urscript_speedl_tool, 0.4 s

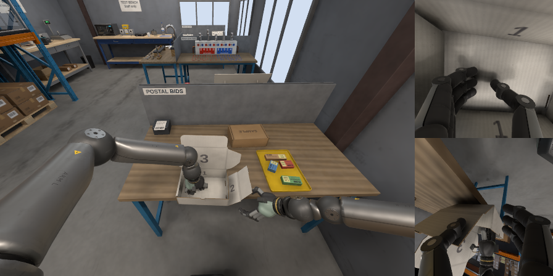R 181 661 308, -54 72 43, -34 29 -90, 68, tips 0 -43 145, 23 42 146, 0 43 147, -23 42 146. L -57 720 407, 3 98 19, 100 -3 0, 23, tips 0 21 145, 23 -21 146, 0 -20 146, -23 -21 147. Base. Camera 747, 0 66 75, 100 0 0

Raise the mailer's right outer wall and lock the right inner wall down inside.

speedl(in_tool([-0.070, -0.017, -0.003, -0.21, 0.24, -0.62]), a=5) # right
rq_move(119) # right
set_thumb([0.000, -0.014, -0.001]) # right
set_index([0.000, 0.005, 0.000]) # right
set_middle([0.000, 0.005, 0.000]) # right
set_ring([0.000, 0.005, 0.000]) # right
speedl(in_tool([0.000, 0.000, 0.000, 0.00, 0.00, 0.00]), a=5) # left
rq_move(207) # left
set_thumb([0.000, 0.000, 0.000]) # left
set_index([0.000, 0.000, 0.000]) # left
set_middle([0.000, 0.000, 0.000]) # left
set_ring([0.000, 0.002, -0.003]) # left
set_base([0.000, 0.000, 0.000])
